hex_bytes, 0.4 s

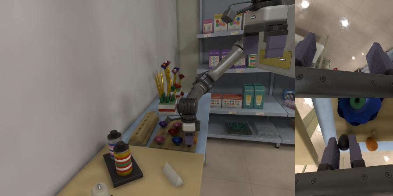R 153 469 767, 0 100 0, 21 0 98, 20. L 298 59 507, 0 100 0, -1 0 100, 94. Base. Camera 525, -3 30 95, 100 9 0

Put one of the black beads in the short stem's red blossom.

858B435C67D68AC793CF2800800800800800800000800800800
